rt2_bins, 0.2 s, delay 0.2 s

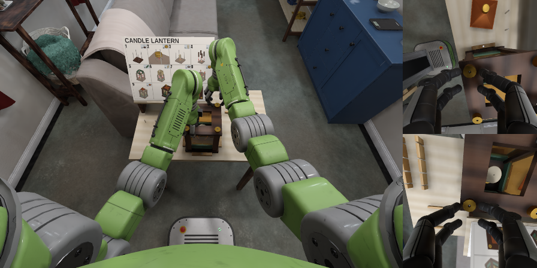R 646 -73 1013, -1 0 -100, -10 99 0, 31, tips 18 -24 147, 18 23 147, -18 23 146, -18 -23 146. L 498 42 1012, -1 0 -100, 98 -21 -1, 31, tips 19 23 146, 18 -24 147, -18 -23 146, -18 23 146. Base. Camera 102 0 1649, 50 0 -87, 0 -100 0

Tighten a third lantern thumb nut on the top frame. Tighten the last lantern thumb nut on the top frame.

0 128 128 127 128 127 131 192 128 128 128 128 128 128 128 128 128 128 128 128 128 128 128 128 128 128 192 128 128 128 128 128 128 128 128 128 128 128 128 128 128 128
